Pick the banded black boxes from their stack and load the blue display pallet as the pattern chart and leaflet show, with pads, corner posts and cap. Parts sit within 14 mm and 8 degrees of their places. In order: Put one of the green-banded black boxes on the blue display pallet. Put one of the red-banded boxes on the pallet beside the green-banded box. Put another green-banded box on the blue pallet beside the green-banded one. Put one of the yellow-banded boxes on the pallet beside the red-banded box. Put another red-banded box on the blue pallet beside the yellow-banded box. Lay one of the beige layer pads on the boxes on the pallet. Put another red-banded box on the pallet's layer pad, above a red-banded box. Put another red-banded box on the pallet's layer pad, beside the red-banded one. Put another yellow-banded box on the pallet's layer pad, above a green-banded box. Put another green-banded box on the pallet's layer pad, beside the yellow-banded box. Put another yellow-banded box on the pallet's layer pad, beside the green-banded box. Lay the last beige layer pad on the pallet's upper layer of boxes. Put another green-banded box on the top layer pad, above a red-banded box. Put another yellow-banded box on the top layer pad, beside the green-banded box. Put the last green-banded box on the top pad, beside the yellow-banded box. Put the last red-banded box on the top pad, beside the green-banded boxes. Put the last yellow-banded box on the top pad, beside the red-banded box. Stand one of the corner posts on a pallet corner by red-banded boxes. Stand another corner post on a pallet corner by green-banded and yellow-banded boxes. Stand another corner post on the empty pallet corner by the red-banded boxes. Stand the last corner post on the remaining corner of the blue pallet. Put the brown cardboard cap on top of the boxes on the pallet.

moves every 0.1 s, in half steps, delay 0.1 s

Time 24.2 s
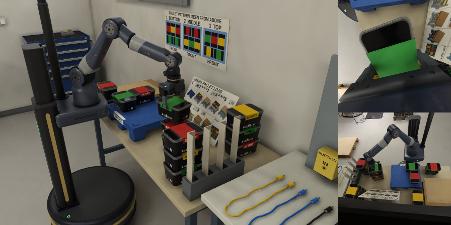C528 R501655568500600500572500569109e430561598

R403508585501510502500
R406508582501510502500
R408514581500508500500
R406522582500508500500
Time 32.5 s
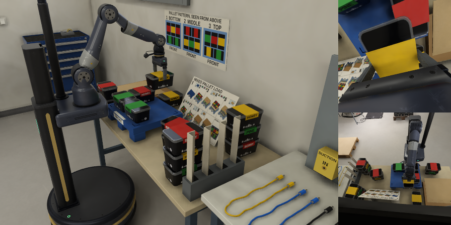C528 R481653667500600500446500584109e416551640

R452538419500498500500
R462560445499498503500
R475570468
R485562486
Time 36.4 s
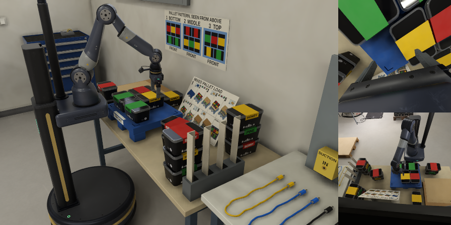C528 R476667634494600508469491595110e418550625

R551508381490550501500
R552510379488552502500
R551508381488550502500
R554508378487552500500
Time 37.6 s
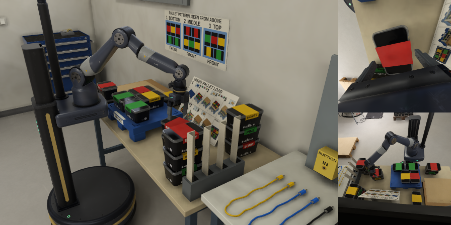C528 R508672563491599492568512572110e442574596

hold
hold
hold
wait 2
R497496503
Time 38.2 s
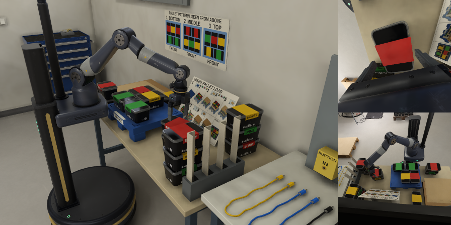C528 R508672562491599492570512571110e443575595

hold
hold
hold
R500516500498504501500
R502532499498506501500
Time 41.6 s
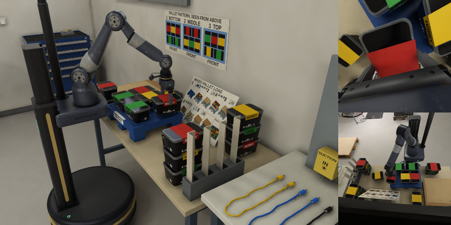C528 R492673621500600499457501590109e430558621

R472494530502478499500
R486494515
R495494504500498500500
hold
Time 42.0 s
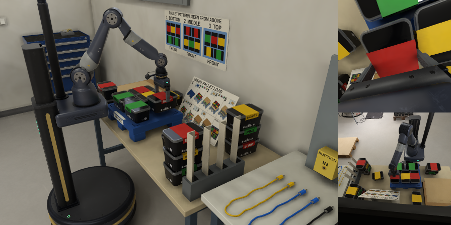C528 R487672627500600500445500583109e426555624

hold
hold
hold
R499496498
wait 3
R493506498
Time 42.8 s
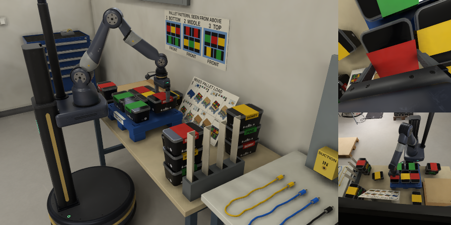C528 R487673627500600500445500583109e426555624

R489520497
R485528498
R487526500
R487522500
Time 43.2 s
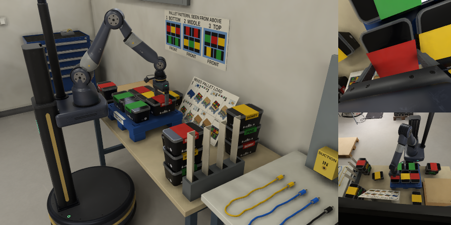C528 R485678626500600500445500583109e428556624

R490514501
R496504501
hold
R497498499
hold
R497502499498500501510
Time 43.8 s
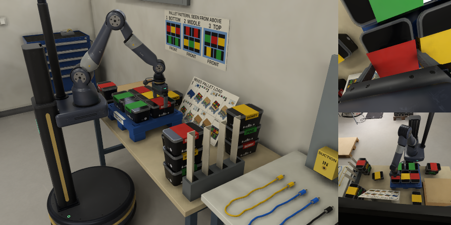C528 R483681627500600500445500583109e429557624

hold
R497500499501500502500
R498488501506500505500
R500478500510500505500
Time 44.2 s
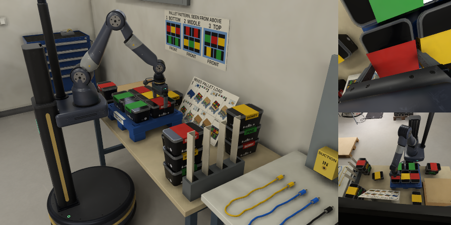C528 R483681627499600500445499583110e430557624

R499476498513500508500
R497480499513500508500
R497488505508500506500
R494494508
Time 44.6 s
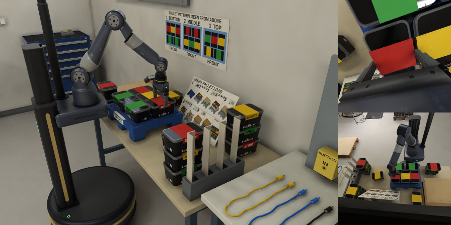C528 R483677627493599509445489583110e429557622

R495494506
R496488501
R497478499
R499470498
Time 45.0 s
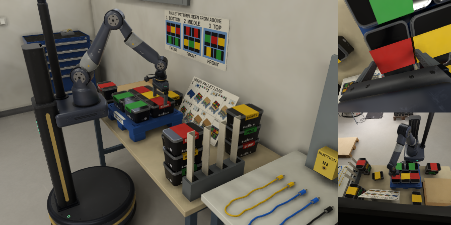C528 R483675628493599510445488583110e428556622

R499460498
R495454504498498501460
R480470529487488504460
R462486558475476508460
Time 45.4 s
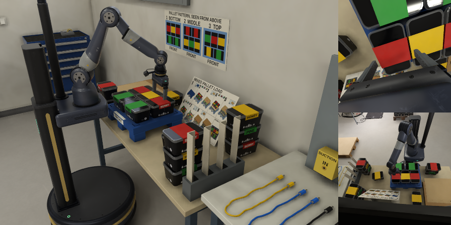C528 R482668628493599509445488583106e423553622

R448496581472472511460
R439496594472470511460
R435498600474472510460
R437500599475474508461
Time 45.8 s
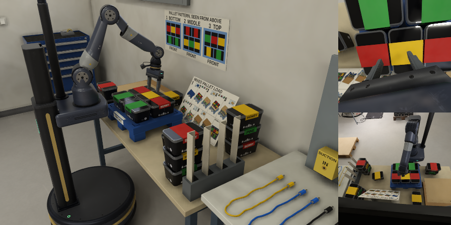C528 R470666646486598484428501569065e419552634

R437502599476474505500
R439504599477474501500
R441508598480476496500
R441512600481476493500
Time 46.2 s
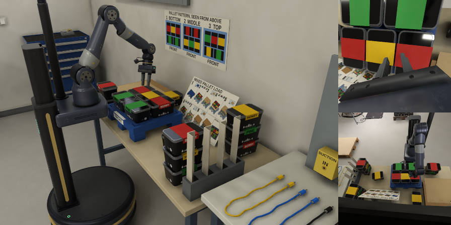C528 R457666668490593464416511553031e415553650

R443514600482478491500
R444516601483478486500
R445520599486478481500
R447524598489478478500
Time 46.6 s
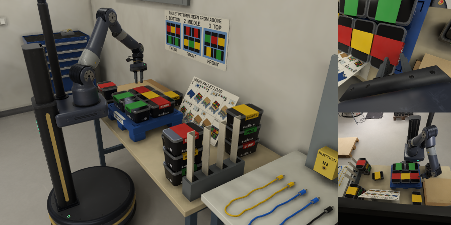C528 R446669688503588452410523537031e408558667

R447526598492478473500
R448528600495478470500
R444530597497478470500
R441534594499478469500
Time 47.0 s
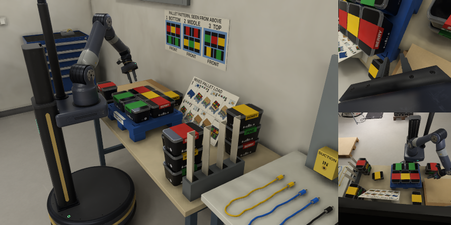C528 R433676713532580449413546518031e397567684

R436536589501476468500
R428536585502474466500
R422538579502472466500
R415538571500470466500
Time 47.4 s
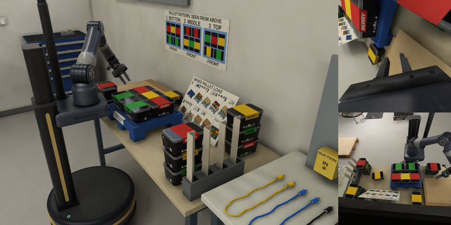C528 R418684732559568457425566503031e382580698

R410540562500466466500
R409540551498464467500
R415536537497466470500
R429532526498468473500
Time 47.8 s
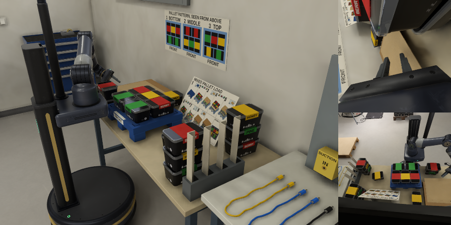C528 R399693745583550474445582485031e362596706

R447526517498474480500
R463518508498482486500
R480508502500490492500
hold
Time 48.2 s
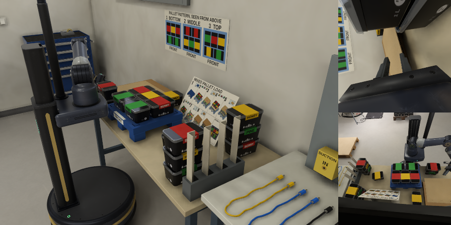C528 R388698748592537488461589476031e349607706

hold
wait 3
R504498499
hold
hold
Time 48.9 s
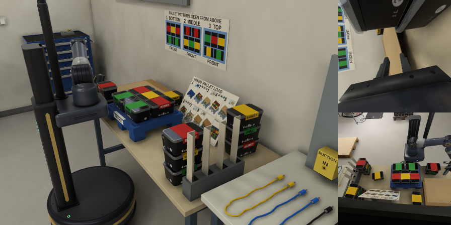C528 R388698749592537489462589476031e349608706

hold
R516524510
R530548522
R539548525500502500500
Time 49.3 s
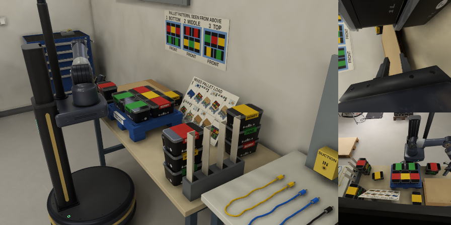C528 R389699749592537489461589476031e349610707

R536532522
R530522516
R523516512501498502490
R514508506
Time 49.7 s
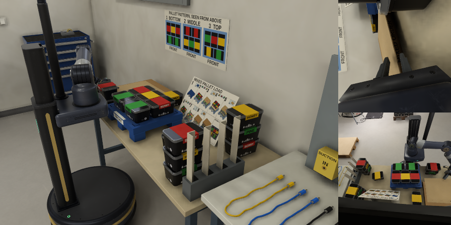C528 R397708755592537488461589476031e354620710

R507502502500500500473
hold
hold
hold
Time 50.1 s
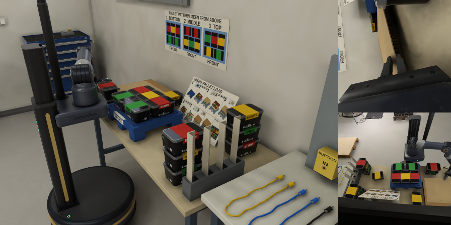C528 R399709756592536488462589476014e356621711

R499498498
R499486498
R499470498
R502450499
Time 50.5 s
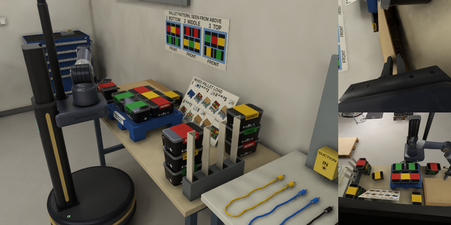C528 R399707756593535489463590476013e355620710

R507432502
R512422505
R517418507
R524416511
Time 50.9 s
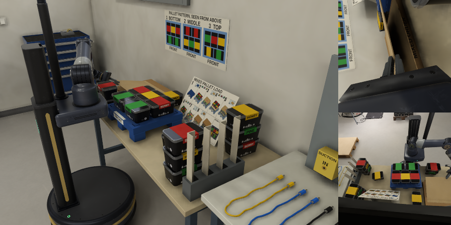C528 R400692757593536489463590476007e357609709

R528416510
R517426493
R502434472
R493430450501500502500
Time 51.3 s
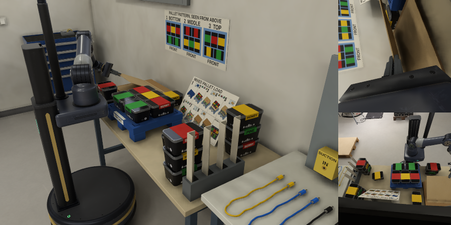C528 R404675757592537489461589476002e360596705

R489424432500498500500
R488422420
R488422409
R490430402500500500500
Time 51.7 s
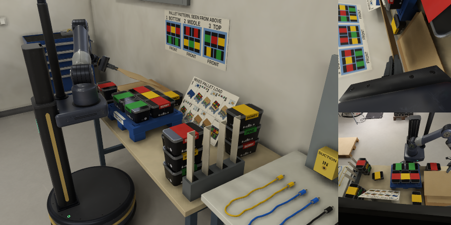C528 R402661745592538490461589475002e360576694

R491438396
R493448389499500498500
R494460389499500498500
R496464388
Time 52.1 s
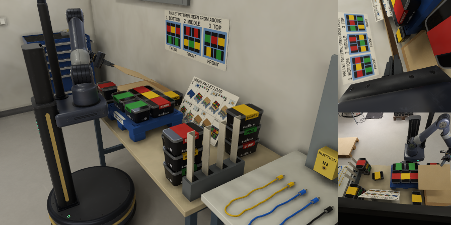C528 R400647720592538491462589475002e360559677

R496468388500500500500
R497474398
R499478410
R501484435499500498500
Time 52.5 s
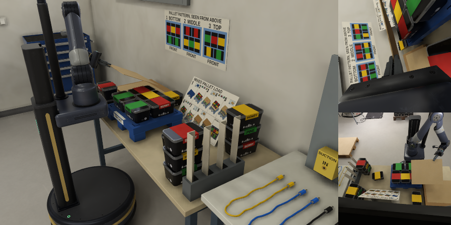C528 R400641699592538492462589474002e361548660

R500488454
R500494475500500500500
hold
hold
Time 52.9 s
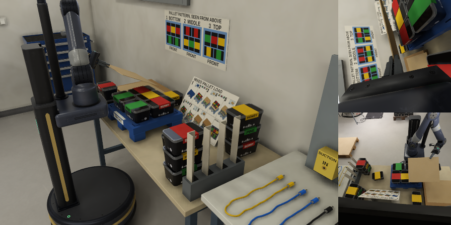C528 R400639689592538492462589474002e362545652

hold
B500497500
B500487500
B501472500
B502458500
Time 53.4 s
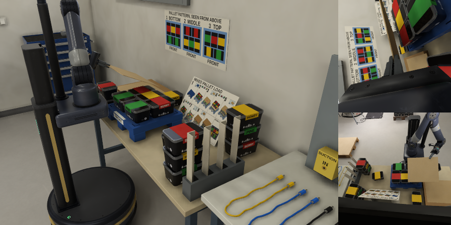C528 R401639686592537492462589474002e363545650

B502448500
B502443500
B502442500
B502443500
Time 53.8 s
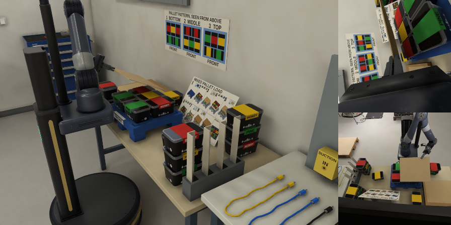C528 R412639668592538492462589474002e374545631

B502448500
B502457500
B501469500
B501484500
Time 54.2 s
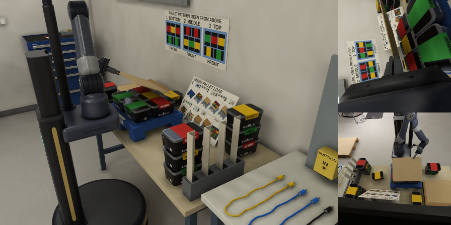C528 R424639648592538492462589474002e386545613

hold
hold
hold
R501498497
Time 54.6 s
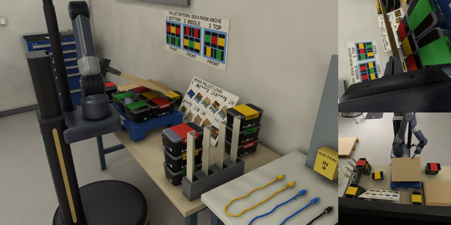C528 R425639646592538492462589474002e388545609

hold
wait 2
R503500495
R502504493
R502524493
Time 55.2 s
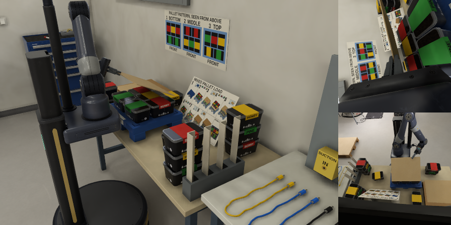C528 R425639646592538492462589474002e388545609

R501548496
R491564492
R481568487
R479570486
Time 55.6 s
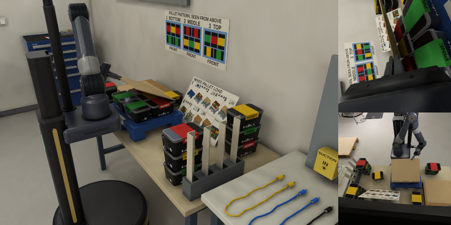C528 R425646645593537492462589474002e384549617

R483570486
R488570489
R491566492
R494554495
